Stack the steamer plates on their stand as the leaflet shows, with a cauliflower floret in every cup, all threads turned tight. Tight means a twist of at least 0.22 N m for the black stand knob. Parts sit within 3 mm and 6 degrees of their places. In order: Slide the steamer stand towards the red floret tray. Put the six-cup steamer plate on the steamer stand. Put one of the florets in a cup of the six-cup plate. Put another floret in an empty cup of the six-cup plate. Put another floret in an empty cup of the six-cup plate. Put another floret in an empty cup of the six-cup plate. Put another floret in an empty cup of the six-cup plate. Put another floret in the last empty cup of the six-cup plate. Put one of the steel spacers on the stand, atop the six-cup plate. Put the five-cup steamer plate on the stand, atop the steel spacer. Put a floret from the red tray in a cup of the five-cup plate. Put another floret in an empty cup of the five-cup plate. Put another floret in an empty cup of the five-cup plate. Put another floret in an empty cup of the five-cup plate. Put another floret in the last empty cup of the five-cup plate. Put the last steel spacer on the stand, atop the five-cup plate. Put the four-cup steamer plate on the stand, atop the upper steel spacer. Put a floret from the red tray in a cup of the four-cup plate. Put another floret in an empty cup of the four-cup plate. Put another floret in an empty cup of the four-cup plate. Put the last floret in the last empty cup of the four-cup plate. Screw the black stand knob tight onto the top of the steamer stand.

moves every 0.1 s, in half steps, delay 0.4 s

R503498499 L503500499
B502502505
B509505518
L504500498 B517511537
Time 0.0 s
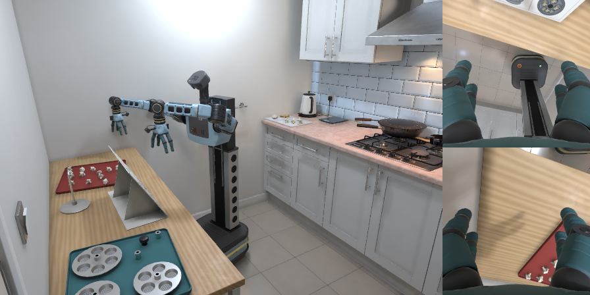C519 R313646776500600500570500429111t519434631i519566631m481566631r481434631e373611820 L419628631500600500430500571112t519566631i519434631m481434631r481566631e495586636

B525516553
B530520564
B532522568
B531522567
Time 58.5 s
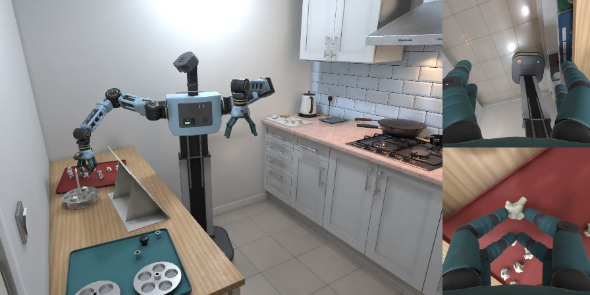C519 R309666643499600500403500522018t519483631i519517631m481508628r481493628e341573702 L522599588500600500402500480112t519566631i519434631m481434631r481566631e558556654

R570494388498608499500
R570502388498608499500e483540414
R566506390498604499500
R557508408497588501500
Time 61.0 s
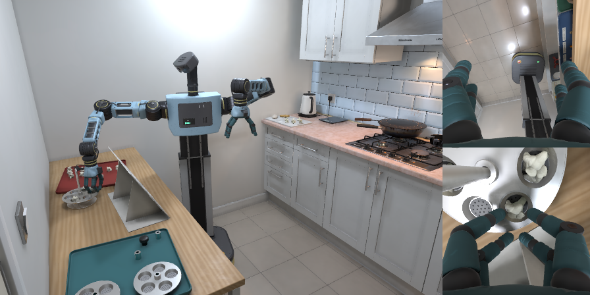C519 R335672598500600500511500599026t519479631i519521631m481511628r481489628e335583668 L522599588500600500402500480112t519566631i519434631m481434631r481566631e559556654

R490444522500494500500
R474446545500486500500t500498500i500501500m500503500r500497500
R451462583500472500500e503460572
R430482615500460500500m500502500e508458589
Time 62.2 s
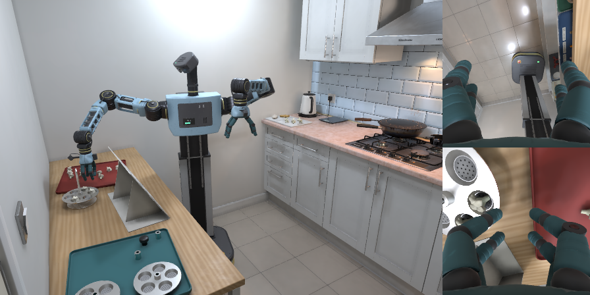C519 R320664622500600500482500598034t519475631i519525631m481525631r481475631e337572690 L522599588500600500402500480112t519566631i519434631m481434631r481566631e558556654

R409512651502446501500e519528554
R414512642502448501500
R431510617502458501500
R450508589500468500500
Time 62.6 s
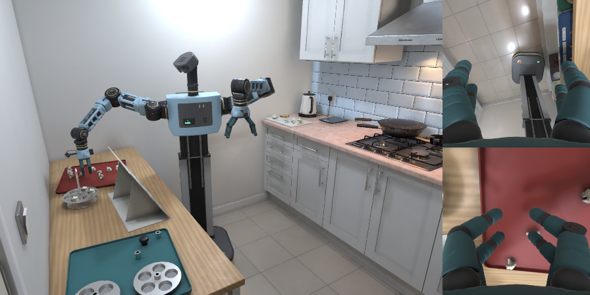C519 R303666648500600499451501587034t519475631i519525631m481525631r481475631e341572702 L522599588500600500402500480112t519566631i519434631m481434631r481566631e558556654

R470504555
R485500529501490503500
R495498511501496503500
hold
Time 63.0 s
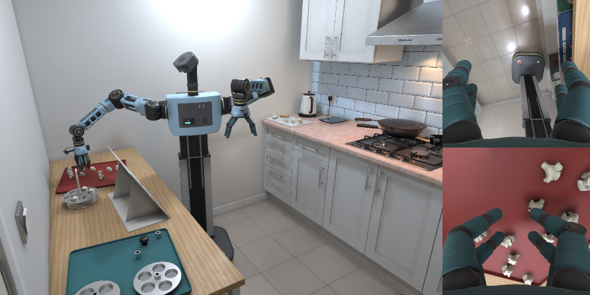C519 R289668670501600500429501571034t519475631i519525631m481525631r481475631e343576710 L522599588500600500402500480112t519566631i519434631m481434631r481566631e558556654

hold
hold
hold
hold
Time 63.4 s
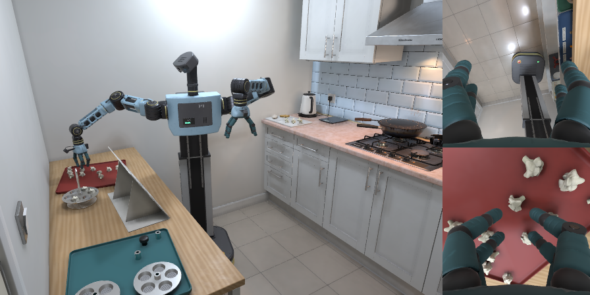C519 R285669677500600500424500565034t519475631i519525631m481525631r481475631e344578711 L522599588500600500402500480112t519566631i519434631m481434631r481566631e558556654

R500500500
hold
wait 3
R503520502
R503544502
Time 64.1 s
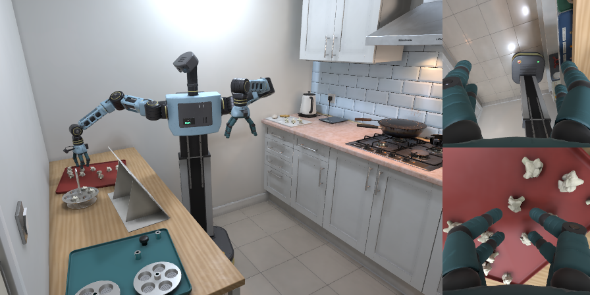C519 R285669677500600500424500564034t519475631i519525631m481525631r481475631e344578711 L522599588500600500402500480112t519566631i519434631m481434631r481566631e558556654

R502562501
R502564501t500506500i500494500m500494500r500505500
R502546501t500503500i500498500m500498500r500501500
Rt500504499i500492498m500493498r500507499
Rt500505500i500495500m500495500r500504500
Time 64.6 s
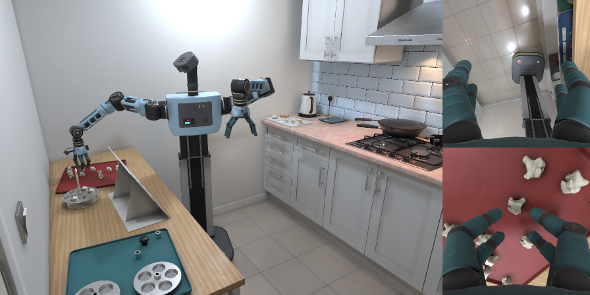C519 R285673677500600500424500565034t519475631i519525631m481525631r481475631e343579710 L522599588500600500402500480112t519566631i519434631m481434631r481566631e558556654

hold
Ri500497501m500497501r500503501
Rt500498500i500501500m500496500r500503500
Rr500504500
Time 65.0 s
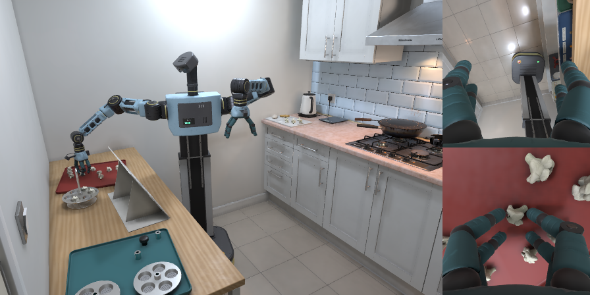C519 R285680676500600500424500564024t519479631i519520630m481520630r481479630e342584708 L522599587500600500402500480112t519566631i519434631m481434631r481566631e558556654

Rt500503499i500496498r500502499
Rt500508498i500490497m500494498r500506498
R502496501t500509498i500488497m500492497r500507497
R502478501i500489497
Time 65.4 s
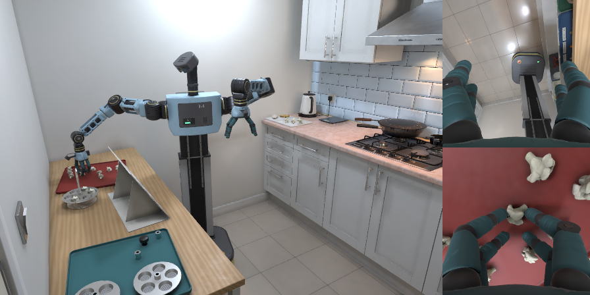C519 R285680677500600500424500564022t519481631i519519631m481516631r481483631e342584708 L522599588500600500402500480112t519566631i519434631m481434631r481566631e558556654

R504458498
R515438481500504500500i500489496e509466511
R532428456500512500500e511458509
R555434421500520500500
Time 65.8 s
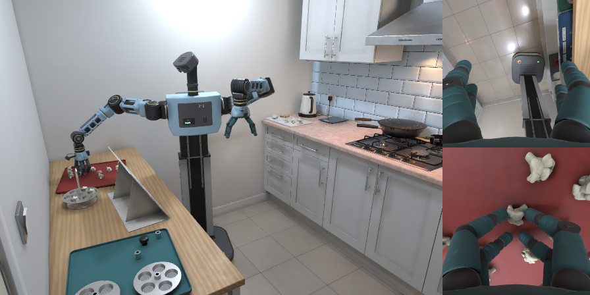C519 R285680677500600500424500564019t519483631i519518631m481511629r481487629e342584708 L522599588500600500402500480112t519566631i519434631m481434631r481566631e558556654

R577444393500528500500
R591458371498532499500
R598466361498534499500
R600470358499536497500e484474448
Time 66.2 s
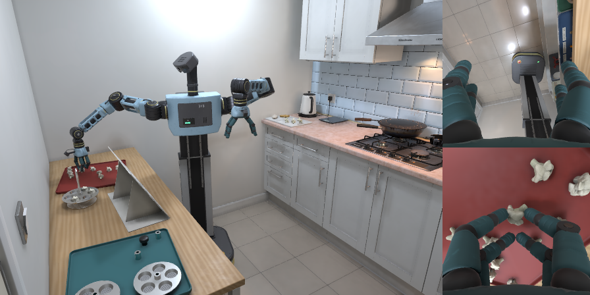C519 R288671673499600500426500567018t519483631i519518631m481507628r481491628e343579709 L522599588500600500402500480112t519566631i519434631m481434631r481566631e558556654

R602470359499536497500e480488443
R602470359499536497500e477498437
R600470358498536499500e476504428
R599474357498536499500e474514417
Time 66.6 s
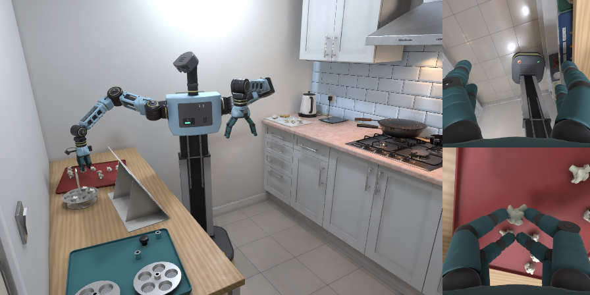C519 R301664653499600500438499578018t519483631i519518631m481507628r481491628e343571706 L522599587500600500402500480112t519566631i519434631m481434631r481566631e558556654

R595476354498536499500e474526410
R589482350498536499500e474544398
R579488346498536499500
R562500347497536501500
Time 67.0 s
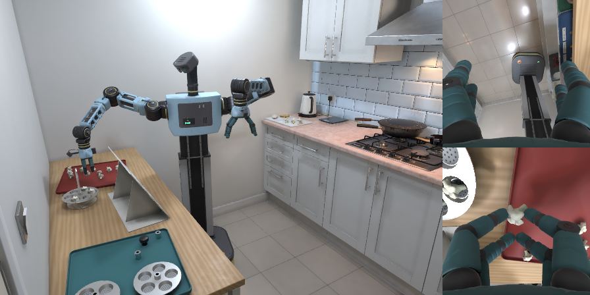C519 R316660631500600501454499589018t519483631i519518631m481507628r481491628e339569696 L522599588500600500402500480112t519566631i519434631m481434631r481566631e558556654

R544512351497532501500
R525520377499526502500
R511522409500518500500
R502514446499512502500
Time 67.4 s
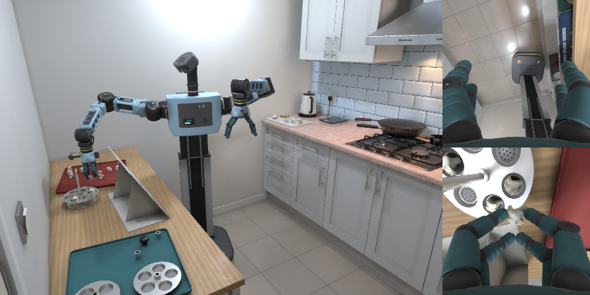C519 R329657607500600501472499596018t519483631i519518631m481507628r481491628e335575681 L522599587500600500402500480112t519566631i519434631m481434631r481566631e558557654

hold
hold
R500498500497500501500
hold
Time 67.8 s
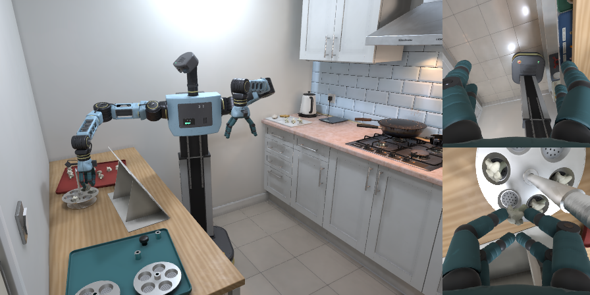C519 R333660588500600501485499599018t519483631i519518631m481507628r481491628e335585663 L522599587500600500402500480112t519566631i519434631m481434631r481566631e559556654

R501500503
hold
R501502503
R501520503
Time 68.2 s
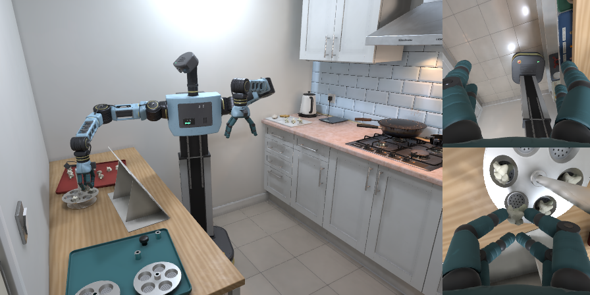C519 R333661586500600500487500599018t519483631i519518631m481507628r481491628e336587660 L522599588500600500402500480112t519566631i519434631m481434631r481566631e559556654

R501542503500502500500
R502558501
R502562501t500504499i500491497
R502544501t500502500i500497499
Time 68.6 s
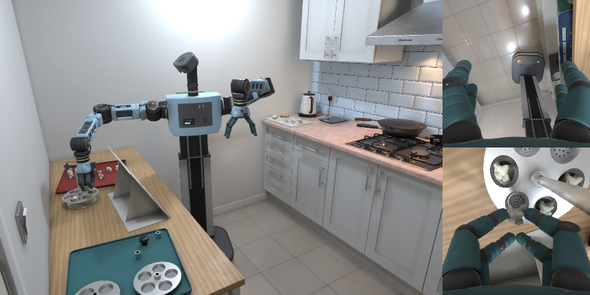C519 R333661586500600500487500599018t519483631i519518631m481507628r481491628e336587660 L522599587500600500402500480112t519566631i519434631m481434631r481566631e559557654

Rt500499500i500501500m500501500r500499500
R502508504t500497500i500503500m500503500r500497500
Rt500495500i500505500m500506501r500494501
Rt500494500i500506500m500512502r500490502
